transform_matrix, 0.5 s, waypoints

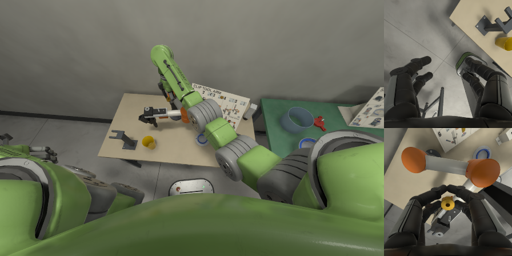R 602 73 1087, 0 0 -100, -82 -57 0, 0, tips 18 -8 146, 18 5 146, -18 20 147, -18 -21 146. L 266 616 1119, 0 0 -100, 44 -90 0, 65, tips 18 40 146, 18 -40 146, -18 -40 146, -18 40 146. Base. Camera 97 -2 1671, 45 -4 -89, -9 -100 0
right matrix: 0.574 -0.819 0.004 0.602 -0.819 -0.574 0.001 0.073 0.001 -0.004 -1.000 1.087; gripper: 0.000; thumb: 0.018 -0.008 0.146; index: 0.018 0.005 0.146; middle: -0.018 0.020 0.147; ring: -0.018 -0.021 0.146
left matrix: 0.896 0.443 0.005 0.266 0.443 -0.896 0.004 0.616 0.006 -0.001 -1.000 1.119; gripper: 0.065; thumb: 0.018 0.040 0.146; index: 0.018 -0.040 0.146; middle: -0.018 -0.040 0.146; ring: -0.018 0.040 0.146
base: 0.000 0.000 0.000

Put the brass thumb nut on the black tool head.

right matrix: 0.863 -0.505 -0.003 0.558 -0.505 -0.863 0.006 0.143 -0.006 -0.004 -1.000 1.101; thumb: 0.018 -0.006 0.145; index: 0.018 0.002 0.144; middle: -0.018 0.014 0.145; ring: -0.018 -0.015 0.146
left thumb: 0.018 0.041 0.146; index: 0.018 -0.041 0.146; middle: -0.018 -0.041 0.146; ring: -0.018 0.041 0.147
